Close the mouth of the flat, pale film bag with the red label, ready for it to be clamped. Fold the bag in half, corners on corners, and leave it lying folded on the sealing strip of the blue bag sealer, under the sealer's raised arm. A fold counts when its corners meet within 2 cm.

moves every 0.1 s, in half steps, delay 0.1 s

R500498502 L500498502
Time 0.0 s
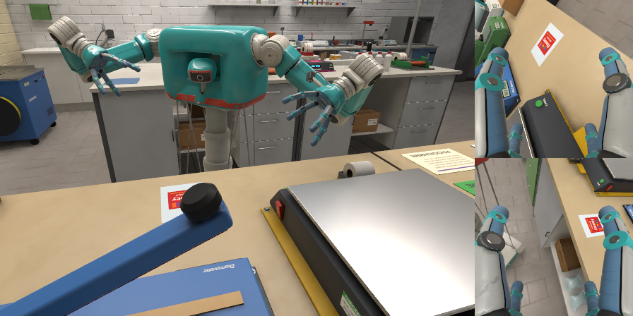C525 R412539476576563482453532418126t500427623i572500623m500572623r428500623e353540546 L545558429422558475478512597126t500573623i573500623m500427623r427500623e595568500

Lt500493503i496500502m500504502r504500502
Lt500469509i483500506m500517506r517500506
Lt500442506i464500509m500536509r536500509
Lt500423491i455500506m500545506r545500506
Lt500433480i459500502m500541502r541500502
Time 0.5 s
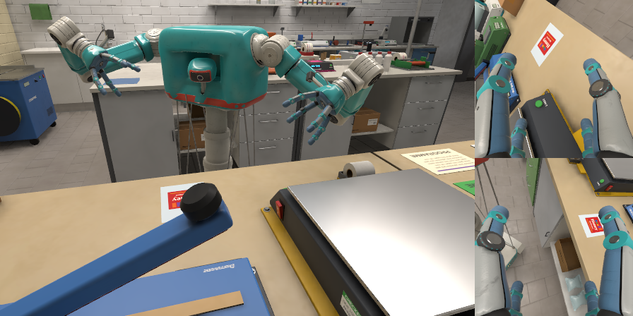C525 R412540476576563482453532418126t500427623i572500623m500572623r428500623e353540546 L545558429423558475478512597090t500544632i559500629m500441629r441500629e595568500

Lt500460481
Li494500500m500506500r506500500
Lt500497497i497500499m500504499r503500499
Lt500499499i494500493m500509493r506500493
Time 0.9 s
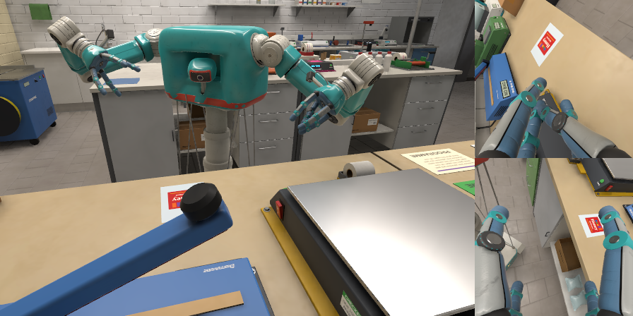C525 R412540476576563482453532418126t500427623i572500623m500572623r428500623e353540546 L545558429423558475478512597000t500482615i522500631m500476632r478500631e595568500

Lt500509505i490500478m500510477r510500478
Lt500513507i498500465m500506464r502500465
Lt500515508i505500469m500501465r495500469
Lt500513507i509500480m500504476r491500480
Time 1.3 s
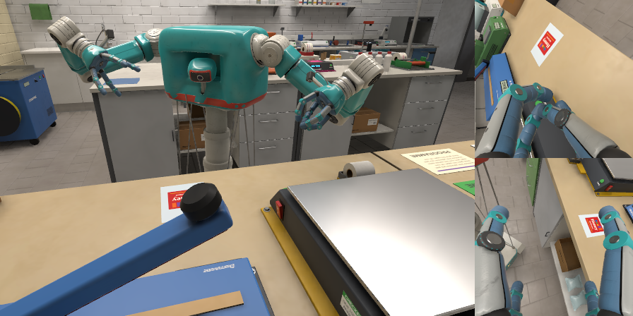C525 R412540476576563482453532418126t500427623i572500623m500572623r428500623e353540546 L545558429423558475478512597000t500484615i510500611m500477619r490500611e595568500

Lt500505502m500498488
Lt500505502i503500497m500499496r497500497
Lm500499497
Lt500503501
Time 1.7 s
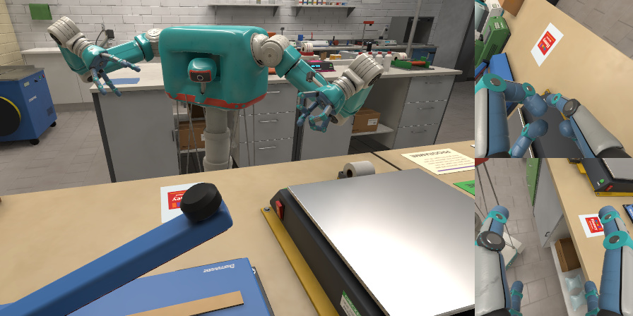C525 R412540476576563482453532418126t500427623i572500623m500572623r428500623e353540546 L545558429423558475478512597004t500498623i519500591m500481592r481500591e595568500

L498498500502500500500
L492500498506498502500
L484502497508496502500
L478504495512496502500
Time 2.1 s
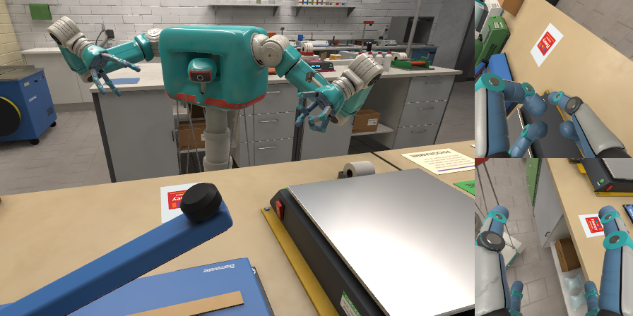C525 R412540476576563482453532418126t500427623i572500623m500572623r428500623e353540546 L545558428422558476478510597006t500500623i519500591m500481591r481500591e595568500

L472506495516496503500e487504481
L466508493520494503500e483508477
L460510492522492503500e483506477
L454510494526490503500e483504475
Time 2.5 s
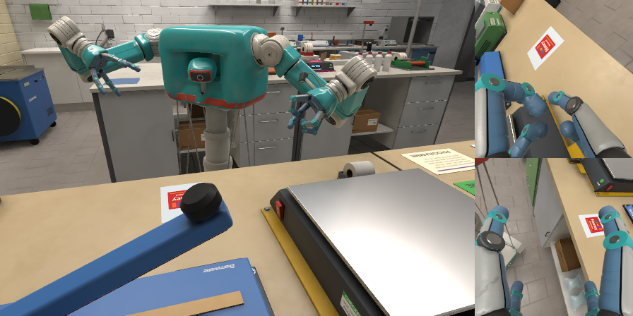C525 R412540476576563482453532418126t500427623i572500623m500572623r428500623e353540546 L538560427422559480474498597006t500500623i519500591m500481591r481500591e593569496

L446512494528490501500e481502471
L442514494530488501500e477502467
L438512496534486499500e475502465
L434512497536486497500e474500461
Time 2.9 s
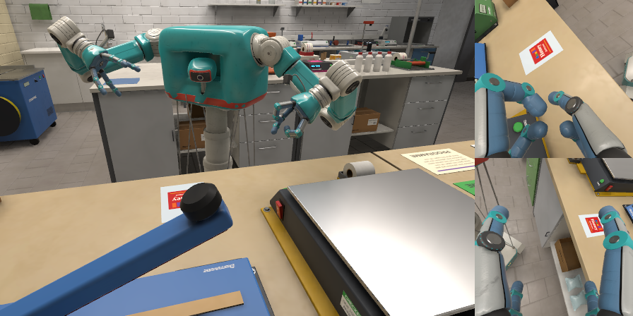C525 R412540476576563482453532418126t500427623i572500623m500572623r428500623e353540546 L527564426423562487467478592006t500500623i519500591m500481591r481500591e589570490

L428512499536484497500e472498461
L426512501536482495500e470496461
L424512505538482492500
L424512507538478490500
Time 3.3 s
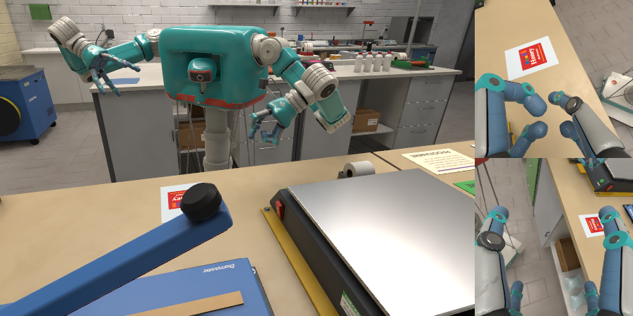C525 R412539476576563482453532418126t500427623i572500623m500572623r428500623e353540546 L512567425425566495456455578006t500500623i519500591m500481591r481500591e583569481

L422512509537476487500
L421512513537474487500e462488456
L423512515535472485500e464482457
L427512517533470481500e462478458
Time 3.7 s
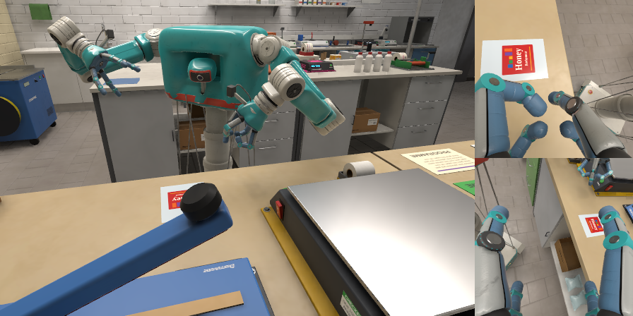C525 R412540476576563482453532418126t500427623i572500623m500572623r428500623e353540546 L495570427432573503439441554006t500500623i519500591m500481591r481500591e574567471

L429512519531468479500e458476458
L431514519529464479500e458476458
L437514520525460479500e460472460
R502496500 L443514520523458479500e461468462
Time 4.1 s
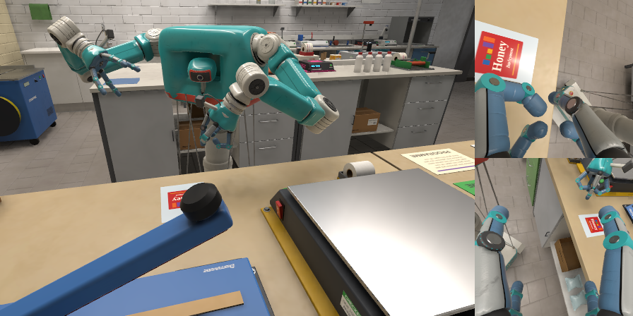C525 R412540476576563482453532418126t500427623i572500623m500572623r428500623e353540546 L479574431442582505421443523006t500500623i519500591m500481591r481500591e565562462

L447512520519458479500e459466464
L453514518515456479500e459464466
L459514514511454480500e461462470
L468516511507452482500e465460473
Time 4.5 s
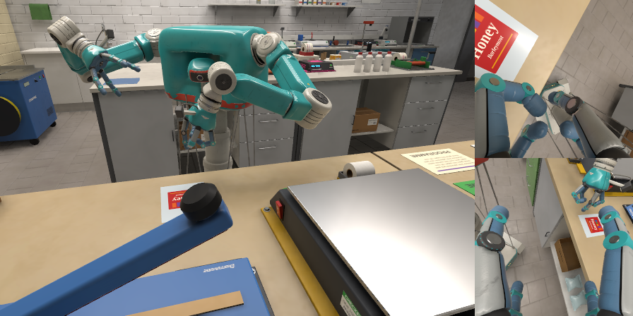C525 R412539476576563482453532418126t500427623i572500623m500572623r428500623e353540546 L468578434455589501411456489006t500500623i519500591m500481591r481500591e556554454

L474514507505450484500e465460475
L478512505501450486500e465460477
L482512501496450488500e467456479
L488510498494452490500e469454481
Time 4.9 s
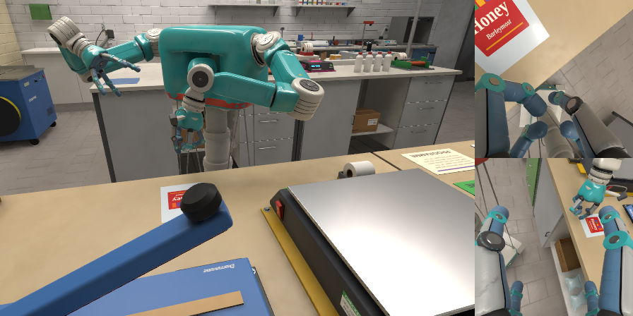C525 R412540476576563482453532418126t500427623i572500623m500572623r428500623e353540546 L461582436468594490416468456006t500500623i519500591m500481591r481500591e549546448

L492508492492452492500e471454483
L496508488490452496500e475456485
L501504486488454498500e474460489
L505502486488456500500e476462491
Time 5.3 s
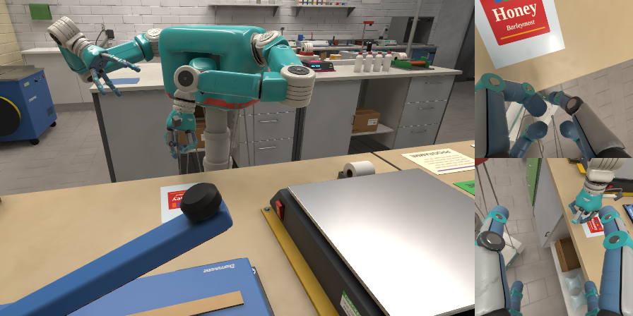C525 R412540476576563482453532418126t500427623i572500623m500572623r428500623e353540546 L460585433480595476435469431006t500500623i519500591m500481591r481500591e542536445

L505500484486458503500e482458491
L507498480486460503500e482460493
L509496478486464505500e484464495
L511496480486468505500e484468497
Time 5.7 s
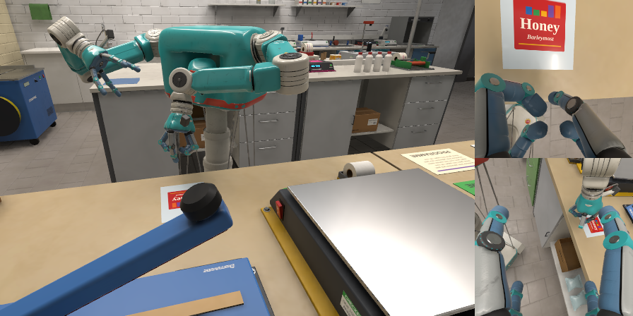C525 R412540476576563482453532418126t500427623i572500623m500572623r428500623e353540546 L461585429489592462460461417006t500500623i519500591m500481591r481500591e538527443

L511494480486470505500e488470498
L511492480486472507500e490468498
L511492482488476508500e490478500
L509490484490480508500e494478500
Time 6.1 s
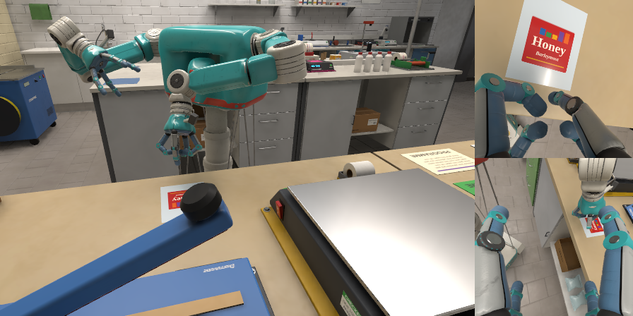C525 R412540476576563482453532418126t500427623i572500623m500572623r428500623e353540546 L463585424495587450481450415006t500500623i519500591m500481591r481500591e535520442

L509492486490482506500e492480500
L510494490492486504500e496486500
L506490490492490504500e498484500
L506494492494492504500e496490500
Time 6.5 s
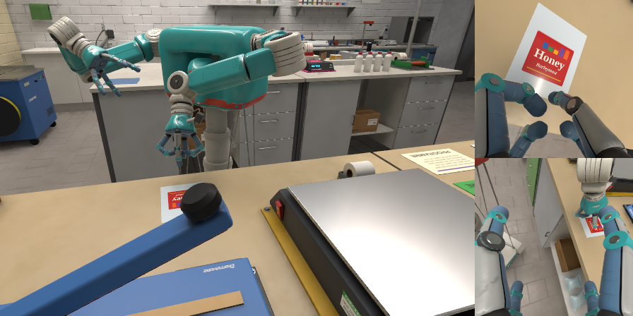C525 R412540476576563482453532418126t500427623i572500623m500572623r428500623e353540546 L465584420499583444495444418006t500500623i519500591m500481591r481500591e534516442

Le498496500
L502496500500498502500
hold
hold
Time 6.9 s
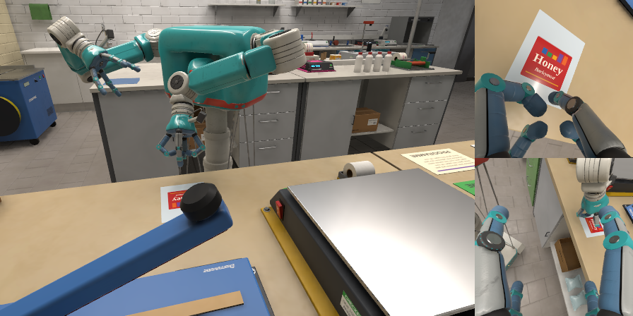C525 R412540476576563482453532418126t500427623i572500623m500572623r428500623e353540546 L466583419499581441499441419006t500500623i519500591m500481591r481500591e534515442

hold
hold
hold
L502496502
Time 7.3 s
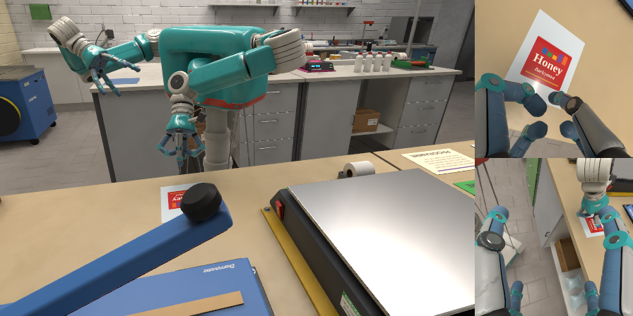C525 R412540476576563482453532418126t500427623i572500623m500572623r428500623e353540546 L466583419499581442499442419006t500500623i519500591m500481591r481500591e534515442

hold
hold
L502500498
L507530478508498498500
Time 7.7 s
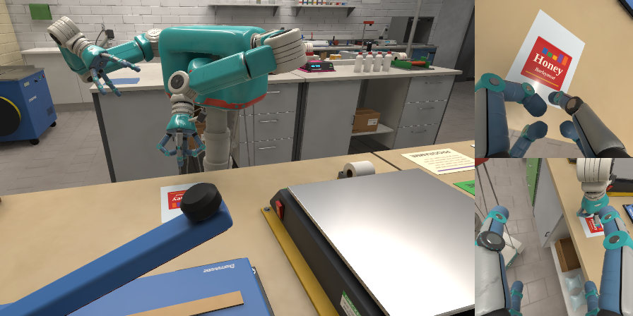C525 R412540476576563482453532418126t500427623i572500623m500572623r428500623e353540546 L466583419499581442499442419006t500500623i519500591m500481591r481500591e534515442

L512560458518498499500
L512568456520500501500
L509556468514500501500
L505540486506500500500
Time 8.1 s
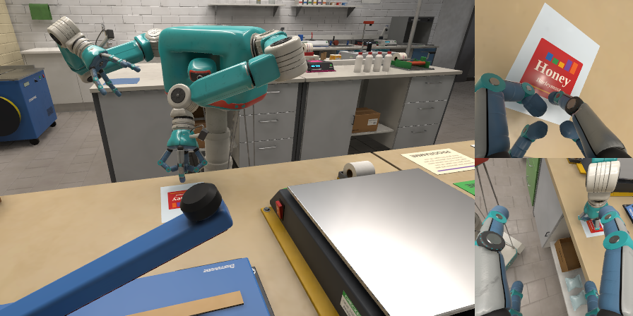C525 R412540476576563482453532418126t500427623i572500623m500572623r428500623e353540546 L468594412500587450500450413006t500500623i519500591m500481591r481500591e535520442

L502526498
L502514502
hold
hold
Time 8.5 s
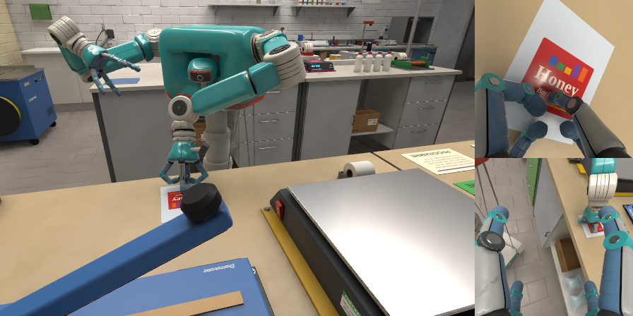C525 R412539476576563482453532418126t500427623i572500623m500572623r428500623e353540546 L468599410500588452500452412006t500500623i519500591m500481591r481500591e534524442

L497508522
L490508544e488498500
L488506556t500497499e484498499
L488506558t500495498e484508501
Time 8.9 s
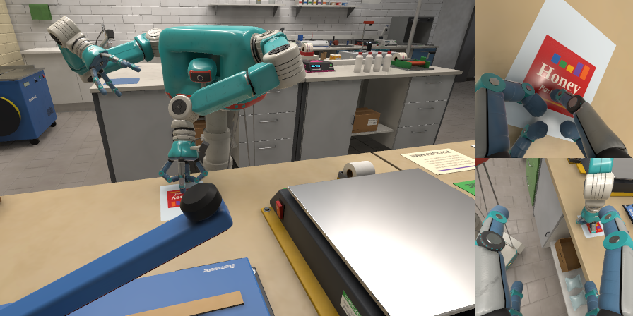C525 R412540476576563482453532418126t500427623i572500623m500572623r428500623e353540546 L467599414500588452500452412010t500504625i519500591m500481591r481500591e533523442

L488506556t500493497e486510501
L490506556
L490508556t500492496
L490508554
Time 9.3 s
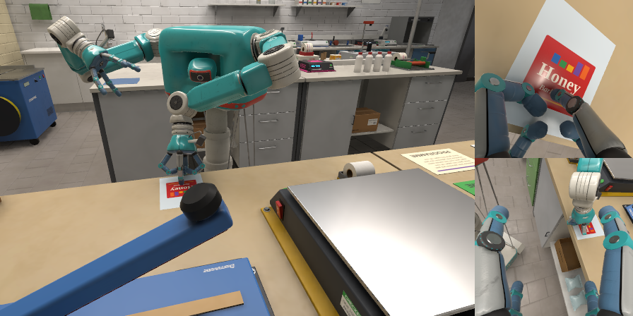C525 R412540476576563482453532418126t500427623i572500623m500572623r428500623e353540546 L464599425500587451500451413010t500504625i519500591m500481591r481500591e530524443

L495508536t500492496
Lt500492495
Lt500492495
L504508506t500492495
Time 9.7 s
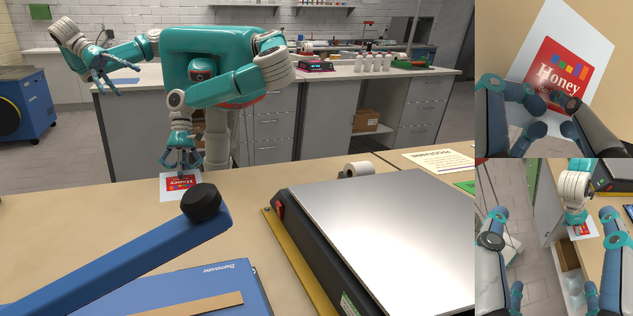C525 R412539476576563482453532418126t500427623i572500623m500572623r428500623e353540546 L462599432500587451500451413008t500502624i519500591m500481591r481500591e528525443

hold
L504496508
L504476510500500498500
L501466518488502498500t500499499
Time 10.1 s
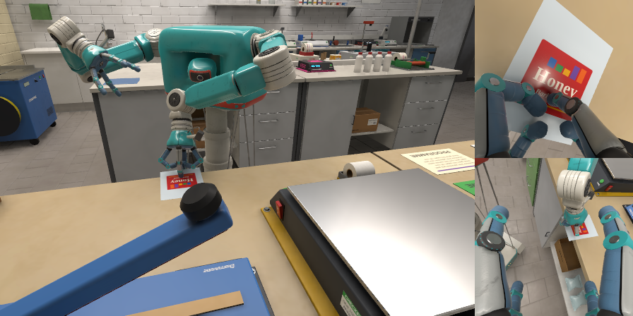C525 R412540476576563482453532418126t500427623i572500623m500572623r428500623e353540546 L462599432500588452500452412002t500496621i519500591m500481591r481500591e528525443

L497476532476504497500t500504503
L496490544470504497500t500505503
L496498546466502497500t500505503
L496500546466504499500e437512514
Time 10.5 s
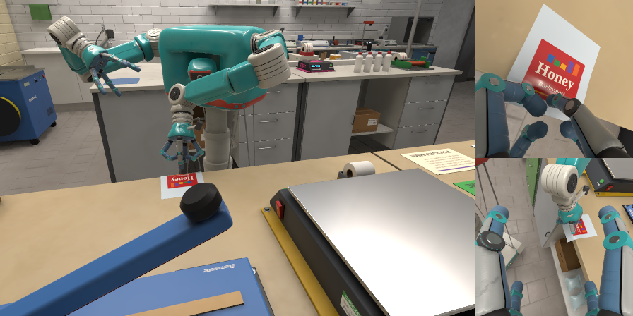C525 R412539476576563482453532418126t500427623i572500623m500572623r428500623e353540546 L462595438500580440497440420003t500497622i519500591m500481591r481500591e523524443

L494502546466504497500e427504517
L494514540466502497500e417506525
L497540532466502499500e411518535
L497540520474502501500e429522533
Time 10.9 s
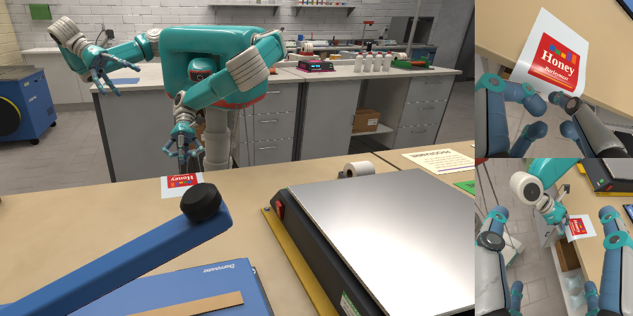C525 R412539476576563482453532418126t500427623i572500623m500572623r428500623e353540546 L461596447500563422494422438006t500500623i519500591m500481591r481500591e508526447

L500520510488500500500
L502502504
L502498502500500500500
hold
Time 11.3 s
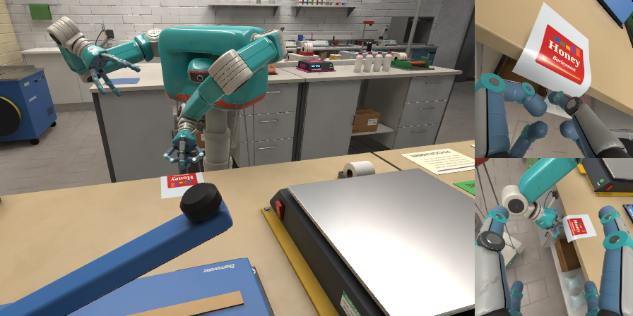C525 R412540476576563482453532418126t500427623i572500623m500572623r428500623e353540546 L460602449500553415493415447006t500500623i519500591m500481591r481500591e499529451

hold
Lt500504501i502500504m500499503r498500504
Lt500521507i514500520m500492518r486500520
Lt500543507i542500530m500472531r458500530
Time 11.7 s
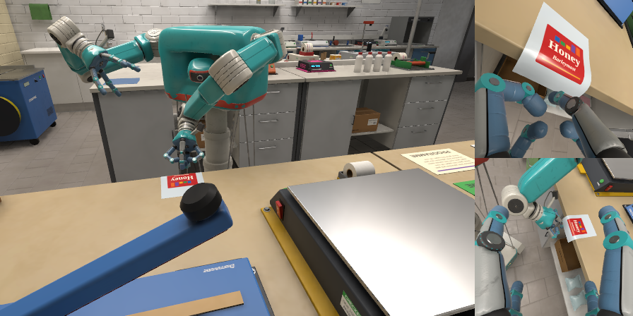C525 R412539476576563482453532418126t500427623i572500623m500572623r428500623e353540546 L460602449499553415493415447007t500501624i519500592m500480591r481500592e499529451

Lt500557502i568500516m500458529r432500516
Lt500549495m500455514
Li536500490r464500490
Lt500516494i515500492r485500492
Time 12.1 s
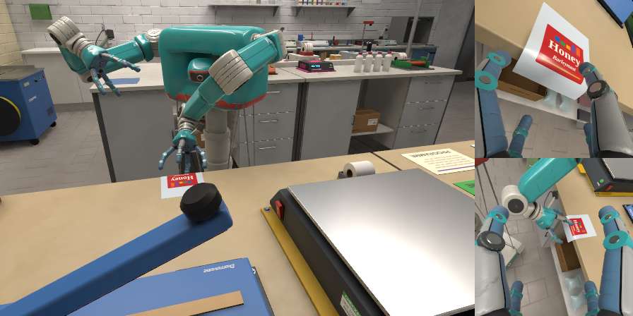C525 R412540476576563482453532418126t500427623i572500623m500572623r428500623e353540546 L460602449500553415493415447101t500556629i579500619m500442625r421500619e499529451

Li507500495m500495499r493500495
Li506500495r494500495
Lt500496500m500505501
Lt500479505m500515504
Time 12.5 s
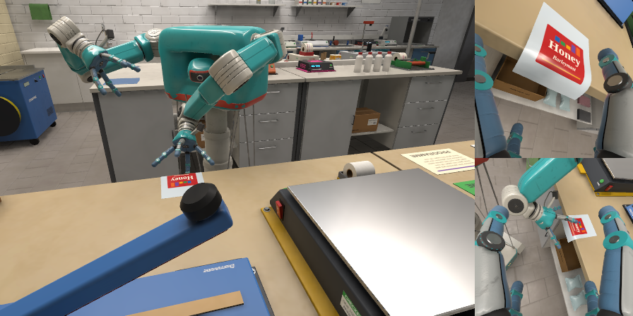C525 R412540476576563482453532418126t500427623i572500623m500572623r428500623e353540546 L460602449500553415493415447126t500572623i594500611m500427623r406500611e499529451

Lt500477506i501500499m500515504r499500499
Lt500478504m500515503
Lt500487501m500515502
Lm500515501
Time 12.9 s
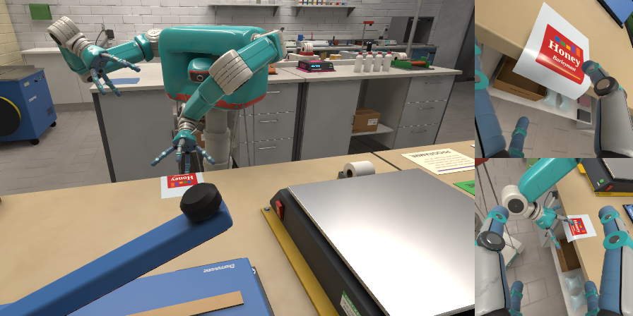C525 R412540476576563482453532418126t500427623i572500623m500572623r428500623e353540546 L460602449500553415493415447094t500550629i596500608m500442627r404500608e499529451

Lt500494499m500515501
Lt500494498m500513499
Lt500492498m500510499
Lt500491497m500507499
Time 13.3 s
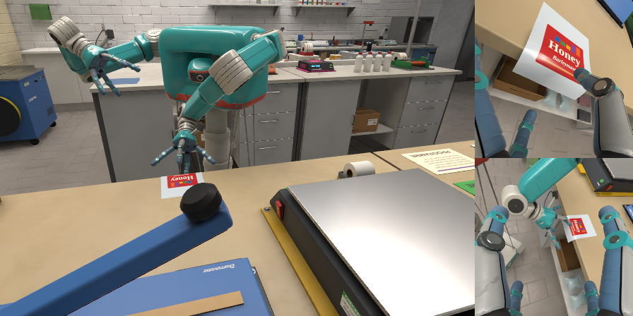C525 R412540476576563482453532418126t500427623i572500623m500572623r428500623e353540546 L460602449500553415493415447067t500540628i596500608m500459628r404500608e499529451

Lt500491496m500506498
hold
Lm500504498
L498482494506500500500m500504498
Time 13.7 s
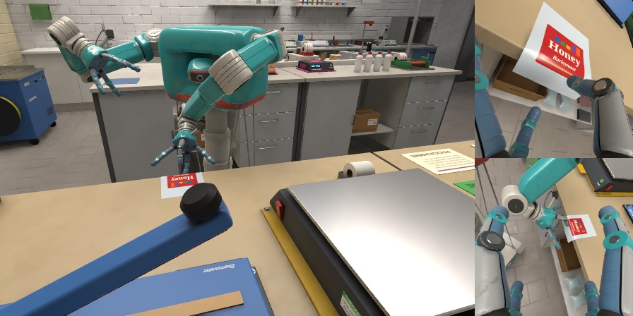C525 R412540476576563482453532418126t500427623i572500623m500572623r428500623e353540546 L460602449500553415493415447048t500529624i596500608m500468626r404500608e499529451

L493454478520500499500m500503498
L493440462530500499500
L498446452532500499500
L506460442532500501500
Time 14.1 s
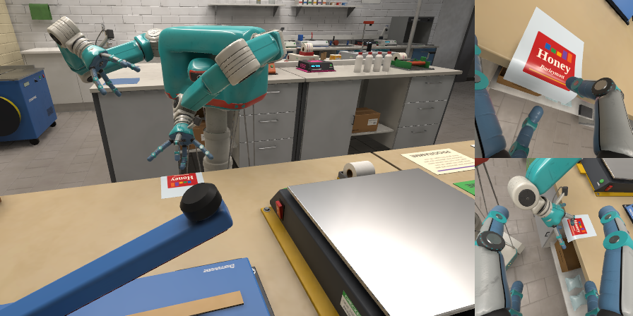C525 R412539476576563482453532418126t500427623i572500623m500572623r428500623e353540546 L459595445500563422493423437043t500528623i596500608m500471623r404500608e506520447

L513474432532500501500
L515490437526500501500e556474490
L512508452516500501500
L507520474
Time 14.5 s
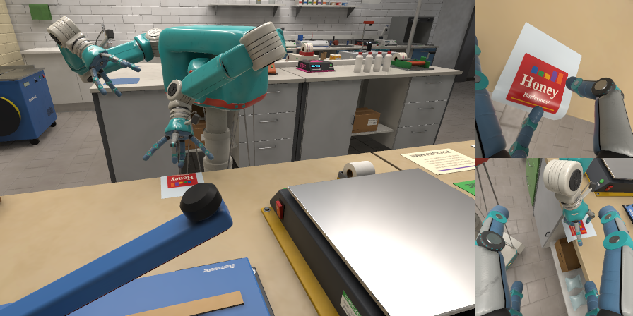C525 R412539476576563482453532418126t500427623i572500623m500572623r428500623e353540546 L461590431500579438493439421043t500528623i596500608m500472623r404500608e520511444

L504520490502500500500
L502512500
hold
hold
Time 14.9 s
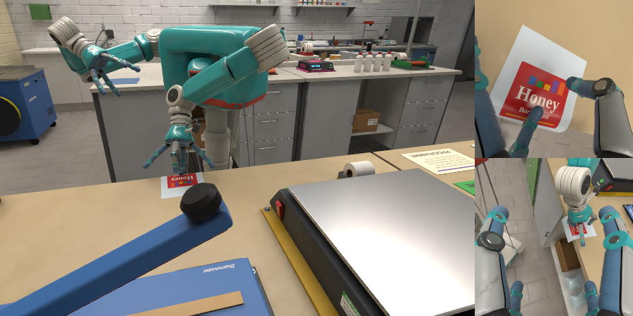C525 R412540476576563482453532418126t500427623i572500623m500572623r428500623e353540546 L462594428500581441493441419043t500528623i596500608m500472623r404500608e522513443

L500498502
hold
L502498496
L504496488
L507496482
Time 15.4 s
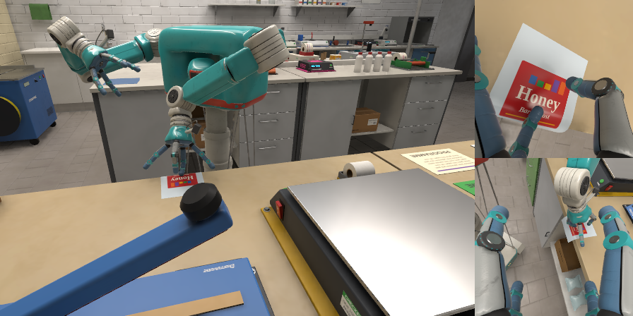C525 R412540476576563482453532418126t500427623i572500623m500572623r428500623e353540546 L462594428500581441493441420043t500528623i596500608m500472623r404500608e522513443

L507496482
L505498486
hold
hold
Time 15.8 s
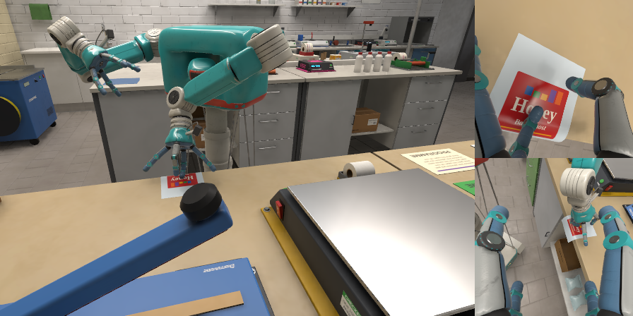C525 R412540476576563482453532418126t500427623i572500623m500572623r428500623e353540546 L463594424500581441493441420043t500528623i596500608m500472623r404500608e524513443

L502496500
hold
L500500502
L500506504
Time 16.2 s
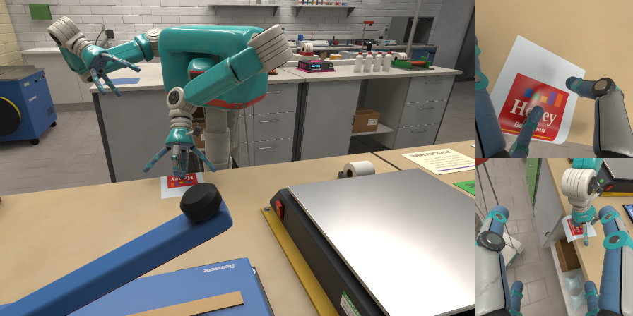C525 R412540476576563482453532418126t500427623i572500623m500572623r428500623e353540546 L463594423500581441493441420043t500528623i596500608m500472623r404500608e524513443

L500508500
L504504490
L507502482
L507500478
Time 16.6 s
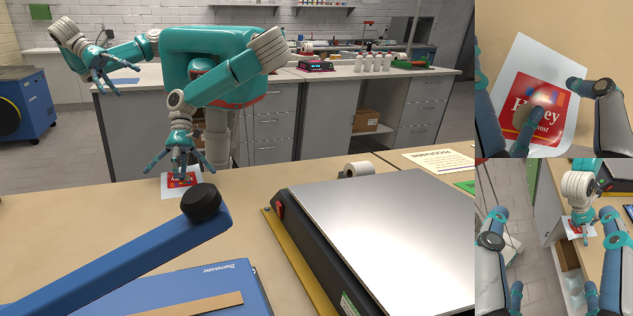C525 R412539476576563482453532418126t500427623i572500623m500572623r428500623e353540546 L463596423500581441493441420041t500528623i596500608m500473623r404500608e524514443

L505500484m500498501
hold
L502498500
hold
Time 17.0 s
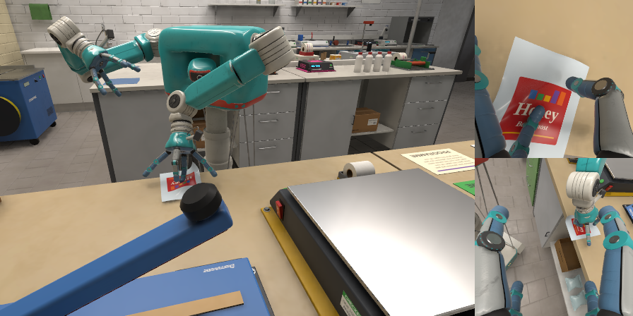C525 R412540476576563482453532418126t500427623i572500623m500572623r428500623e353540546 L464596419500581441493441419040t500528623i596500608m500475622r404500608e525514443

hold
hold
hold
hold
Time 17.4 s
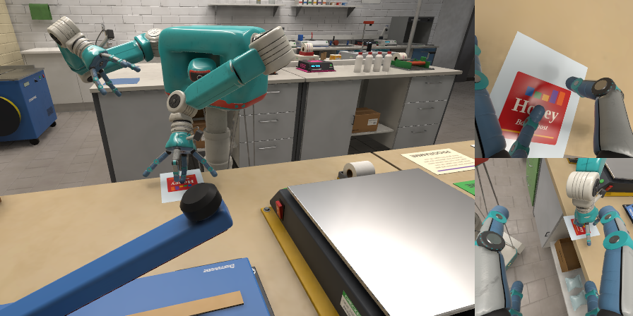C525 R412540476576563482453532418126t500427623i572500623m500572623r428500623e353540546 L464596419500581441493441419041t500528623i596500608m500474622r404500608e526514443

L500482504
L499466514498498500500
L494472542488490502500e470486505
L487490574478482501500e440508508
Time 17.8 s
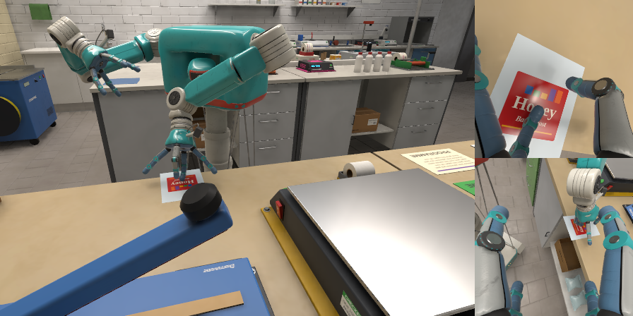C525 R412540476576563482453532418126t500427623i572500623m500572623r428500623e353540546 L464593420500580441493441420042t500528623i596500608m500473623r404500608e526513443

L482500589474480503500e419530515
L484506589474480503500
L489518578474480501500
L490530560474482499500
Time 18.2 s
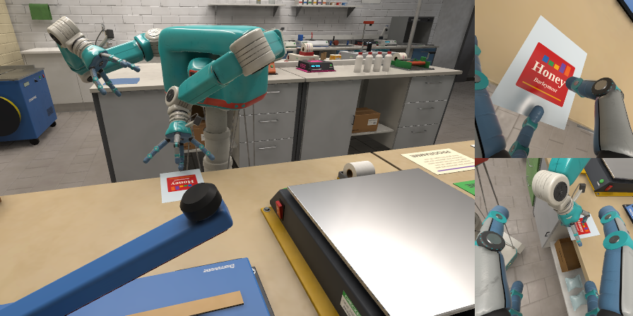C525 R412539476576563482453532418126t500427623i572500623m500572623r428500623e353540546 L461592437508569428505428431043t500528623i596500608m500472623r404500608e511517446

L493542534476486497500
L497546514478490497500
L504528492482496497500
L507506476486500497500
